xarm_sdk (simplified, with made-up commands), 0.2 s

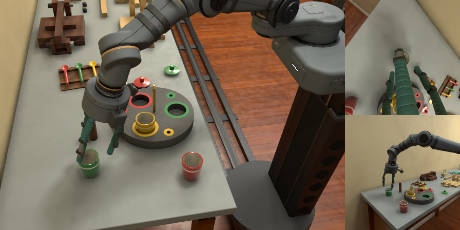R 747 225 977, 31 -3 -95, 94 -12 31, 80. Base. Camera 677 845 1647, -16 -72 -68, -98 19 3
arm.set_servo_cartesian([746.9, 225.3, 977.2, 162.1, -0.3, 82.6])
arm.set_gripper_position(533)
base.move(0.0, 0.0, 0.0)

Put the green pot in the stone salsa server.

arm.set_servo_cartesian([750.9, 226.8, 962.6, 161.5, 0.2, 82.6])
